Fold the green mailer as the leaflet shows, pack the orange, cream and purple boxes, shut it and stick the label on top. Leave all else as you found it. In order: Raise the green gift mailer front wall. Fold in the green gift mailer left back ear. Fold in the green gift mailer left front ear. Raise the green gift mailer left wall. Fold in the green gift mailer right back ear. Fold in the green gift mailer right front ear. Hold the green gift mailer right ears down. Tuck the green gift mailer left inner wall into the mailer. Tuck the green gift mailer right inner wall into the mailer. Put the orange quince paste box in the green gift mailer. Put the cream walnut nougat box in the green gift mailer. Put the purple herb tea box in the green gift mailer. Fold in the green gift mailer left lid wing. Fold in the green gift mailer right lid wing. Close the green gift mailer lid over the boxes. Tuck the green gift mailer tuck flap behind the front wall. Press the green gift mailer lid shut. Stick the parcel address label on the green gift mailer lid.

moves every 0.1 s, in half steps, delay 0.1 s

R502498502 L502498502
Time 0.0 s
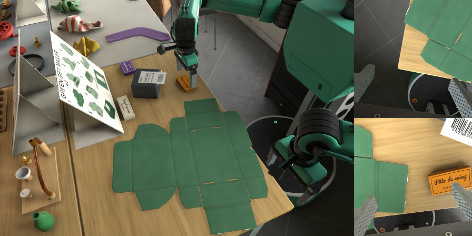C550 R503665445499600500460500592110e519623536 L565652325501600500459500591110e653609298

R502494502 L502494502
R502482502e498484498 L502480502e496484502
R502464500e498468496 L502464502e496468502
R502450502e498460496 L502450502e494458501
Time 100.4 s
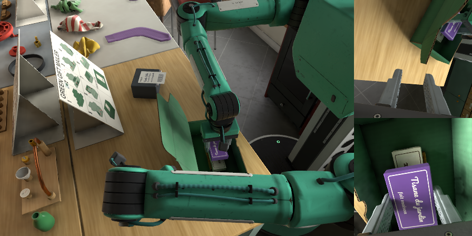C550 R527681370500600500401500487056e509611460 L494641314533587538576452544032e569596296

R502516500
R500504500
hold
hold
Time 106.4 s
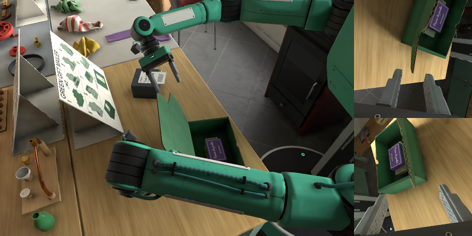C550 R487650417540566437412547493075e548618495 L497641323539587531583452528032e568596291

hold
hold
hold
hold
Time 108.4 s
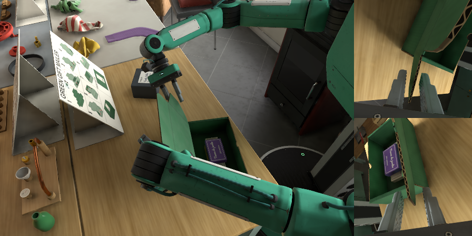C550 R494661407539567436411545494018e549625496 L503655330534589529582456537009e572601282

hold
hold
hold
R504498500502506500500 L502498498498494500500
R508496499506514501500e504488515 L504498500494488499500
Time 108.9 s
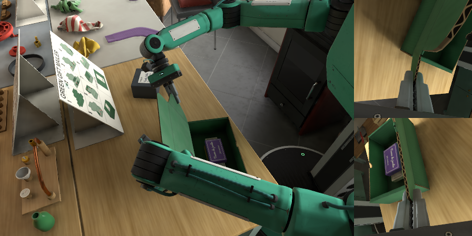C550 R494661407539567436411545493002e549625496 L503655330535589530582456536002e572601282

R514494500512524503500 L508496503490480501500
R518492498516532504500 L512494505486470500500
R523490496522542502500 L513494507482462498500
R525488493526548503500 L515492510478456498500
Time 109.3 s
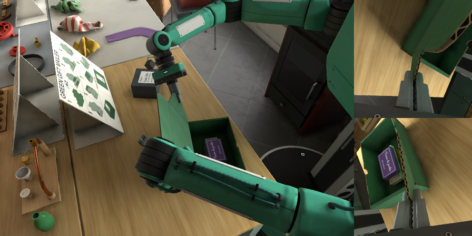C550 R496660407527572436411544511002e552621503 L504654330531591528576459550002e573600280

R529488489529556507500 L517492514476450499500e511468491
R534488486529560509500 L520492516474446503500
R538490480531562515500 L524492521473442509500
R539494478528564519500e493430487 L528492523472440513500
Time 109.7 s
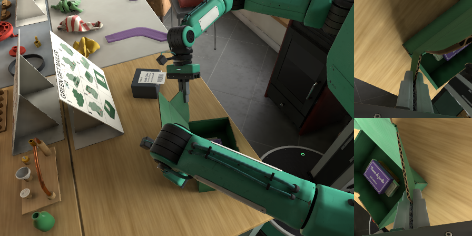C550 R502657405499584446422533553002e556611511 L507653333522595521552470580002e577593276

R539498474524564523500e483438468 L527494525476440518500
R539502474522564524500e472458447 L529498525478442520500
R537506472517560528500e463474430 L529500525481444524500
R533510473511556529500e462486424 L529504525485448529500
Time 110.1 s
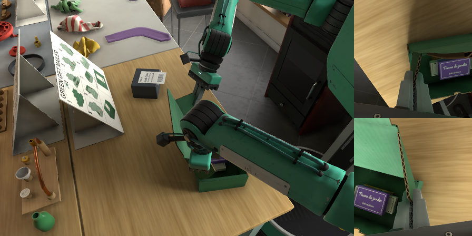C550 R509656400463588470453511588002e553599506 L513652337503600508514492599002e581584273

R531514477505548533500 L530508523491456531500
R528516479502540534500 L532510520495464532500
R526518485498528534500 L533512516497476532500e512474497
R523522488496516534500 L531516513496484534500e511480495
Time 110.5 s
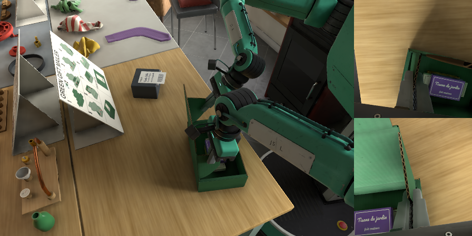C550 R516658396435576492488500599002e546598491 L519653341478597495481500598002e585576272

R523522494496506534500 L531520509496492534500
R523524496496500534500 L531522507496498534500
R520524498497498532500 L529524507497502532500
R518524498497498530500e491532471 L527524507495502530500
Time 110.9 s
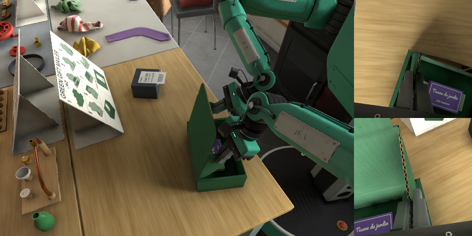C550 R520662395416555496497502600002e543604482 L525656343453588490473497596002e587573271

R514524498499498530500e491530469 L523524507495502528500e490512501
R514522498499498528500e493532469 L521524506495502528500e483524506
R512522497497496524500e495532473 L519522506495502524500e481530508
R510518497498496522500 L515520506496502522500e479530510
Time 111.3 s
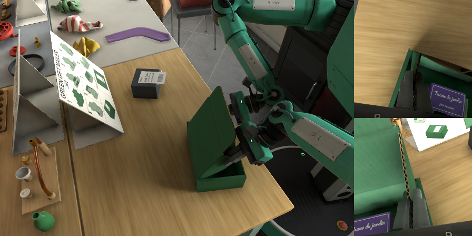C550 R523667396406533495497504600002e541611476 L529660344433574488474493596002e586577271

R508516497498498518500 L512520505496502518500
R506514497499498514500 L510516505495502513500
R504510496501498510500 L508512505497502508500
R504508496502496504500 L504508504498502504500
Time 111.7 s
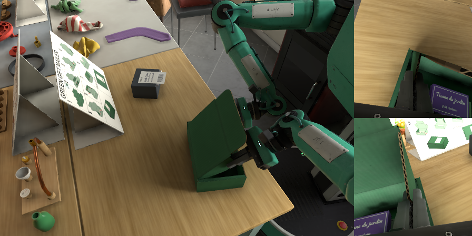C550 R524670396402518495496506600002e541617471 L532663344423562487476491597002e582583272

hold
L502504504
R502502496500498498500
hold
